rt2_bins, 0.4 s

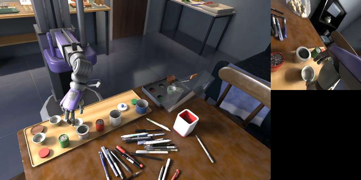R 683 -122 72, 0 0 -100, 61 -80 0, 57, tips 15 12 122, 24 83 123, 7 83 123, -9 31 78, -18 32 70. Base. Camera 1216 -217 682, -61 47 -64, 54 84 10

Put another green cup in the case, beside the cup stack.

0 128 127 123 128 128 128 101 128 128 128 128 128 128 128 128 128 128 128 128 128 128 128 128 128 128
